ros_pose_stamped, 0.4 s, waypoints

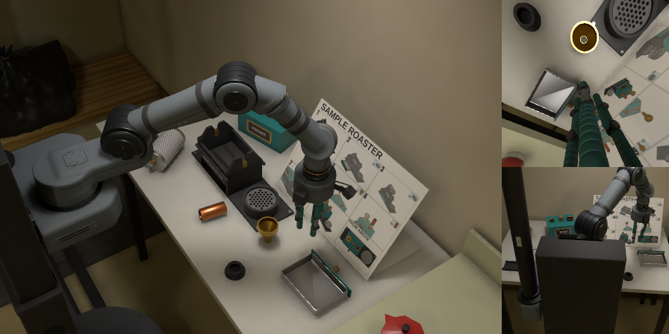R 570 -269 111, -1 1 -100, 17 98 1, 32. Base. Camera -120 -1060 1368, 38 59 -71, 84 -54 0
pose: {position: {x: 0.5697, y: -0.2692, z: 0.1110}, orientation: {x: -0.087, y: -0.996, z: -0.003, w: 0.005}}
gripper: {position: 0.0323}
base: {forward: 0.0000, left: 0.0000, turn_left: 0.000}

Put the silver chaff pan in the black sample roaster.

pose: {position: {x: 0.5970, y: -0.3683, z: 0.0795}, orientation: {x: -0.247, y: -0.969, z: -0.003, w: -0.001}}
